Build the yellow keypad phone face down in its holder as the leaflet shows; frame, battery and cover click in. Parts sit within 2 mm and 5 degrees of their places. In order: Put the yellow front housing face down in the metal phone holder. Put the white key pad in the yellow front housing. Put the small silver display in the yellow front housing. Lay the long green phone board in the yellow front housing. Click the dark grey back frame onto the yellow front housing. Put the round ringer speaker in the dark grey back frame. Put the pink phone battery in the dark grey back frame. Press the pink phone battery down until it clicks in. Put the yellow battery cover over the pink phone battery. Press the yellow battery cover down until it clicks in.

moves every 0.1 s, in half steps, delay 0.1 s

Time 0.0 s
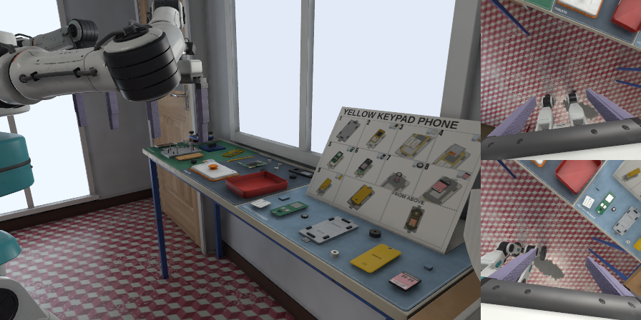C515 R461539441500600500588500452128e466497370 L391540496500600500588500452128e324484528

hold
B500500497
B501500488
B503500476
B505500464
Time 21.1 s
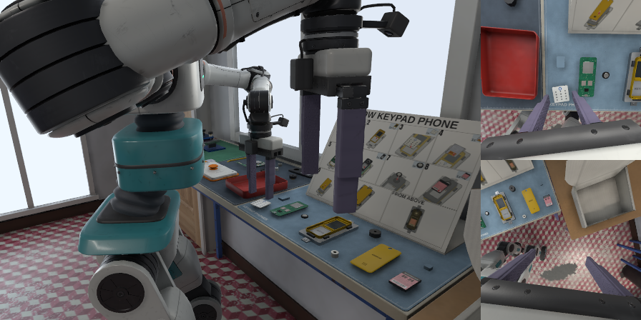C515 R526539355500600500508500400128e469498313 L511591475500600500567500426057e512513550

L500524500
L500524500
L500518500
L500512500
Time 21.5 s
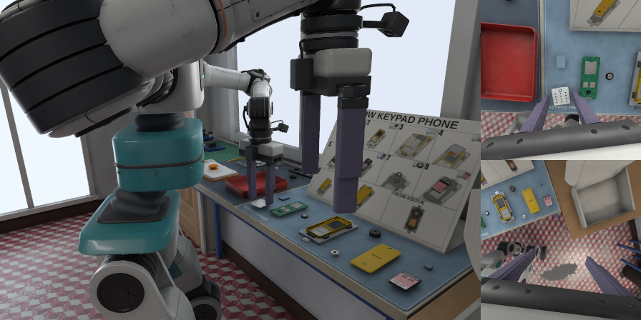C515 R526539355500600500508500400128e469498313 L511595475499600500568500426057e512516549

hold
L500502500
L500500500500500500484
hold
L500500500
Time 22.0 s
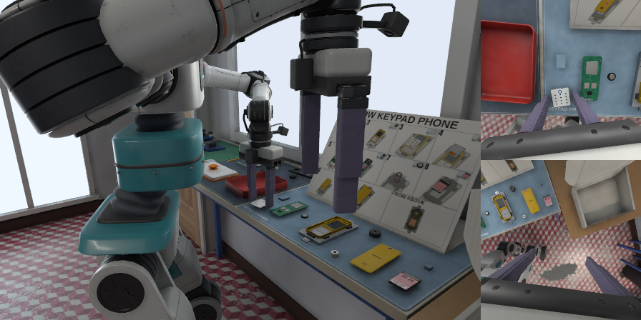C515 R526539355500600500508500400128e469498313 L510597475499600500568500426057e512516549

hold
hold
L500500500500500500496
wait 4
L502478500e504480499
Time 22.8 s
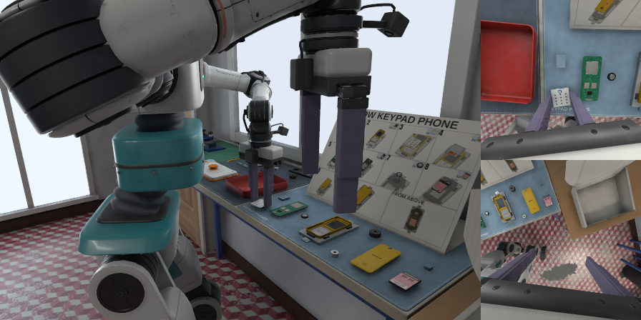C515 R526539355500600500508500400128e469498313 L510597475499600500568500426043e512516549

L503454497
L509440486500502500500
L518440473
L533458459500504500500
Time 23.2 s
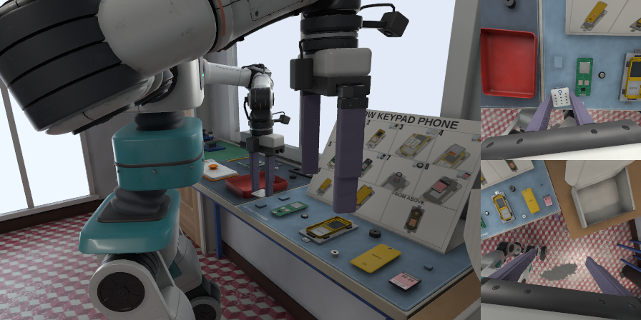C515 R526539355500600500508500400128e469497313 L512587473500600500567500426043e513511548

L544480444500506500500
L555494429500508500500
L564498417500510498500
L569500411500510498500
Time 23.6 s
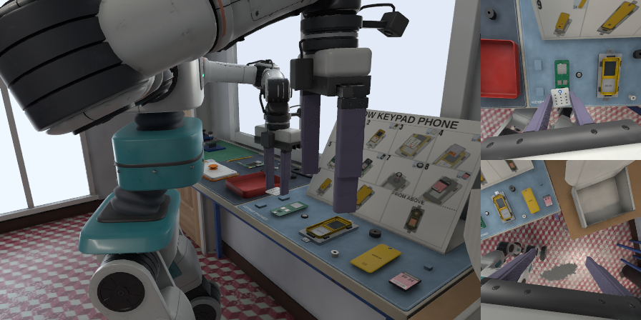C515 R526539355500600500508500400128e469497313 L523583459499600501563501422043e519508536

L569500411500510498500
L566502416498510499500
L563504421497510497500
L553516436
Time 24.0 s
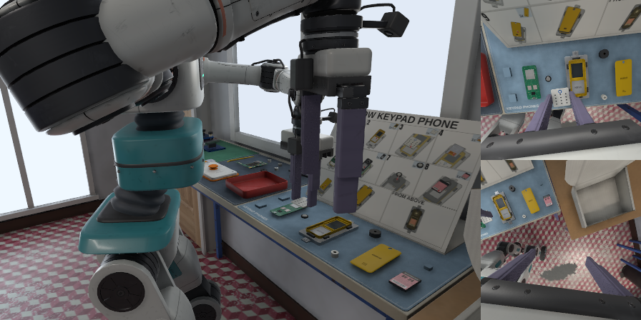C515 R526539355500600500508500400128e469497313 L537583440499600501557501418043e524508516

L536530454500504498500
L521536475500504498500
L510532489
L504520499
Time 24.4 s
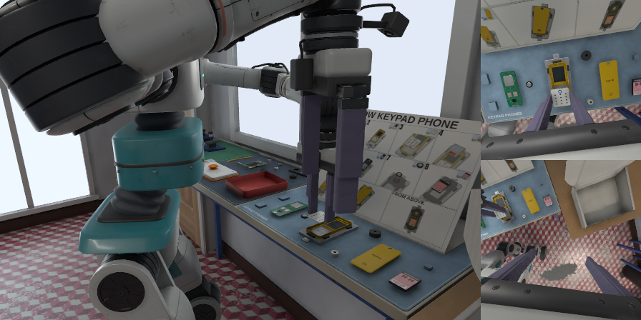C515 R526539355500600500508500400128e469497312 L544589431500600501554501416043e524511503

hold
hold
L500500500
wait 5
L500506500
L500514500
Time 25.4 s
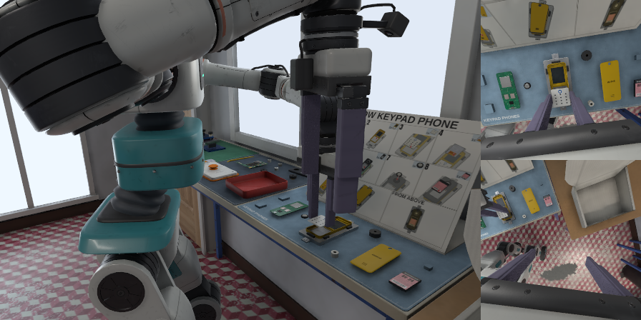C515 R526539355500600500508500400128e469497312 L544590431500600500554500416043e523512503

L500518500
L500518500
L500514500
L500510500
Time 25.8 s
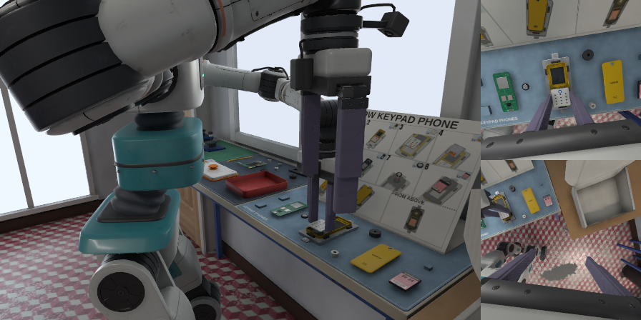C515 R526539355500600500508500400128e469497313 L544594431500600500554500416043e523514502

hold
L498502500500498500510
L500500500500498500508
L500500500
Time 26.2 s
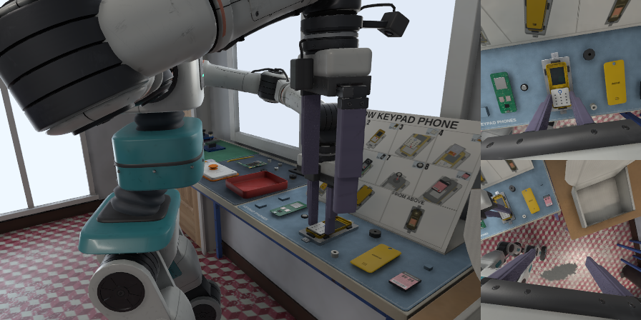C515 R526539355500600500508500400128e469497313 L544595431500600500555500416043e523515502

hold
hold
hold
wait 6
L499476506
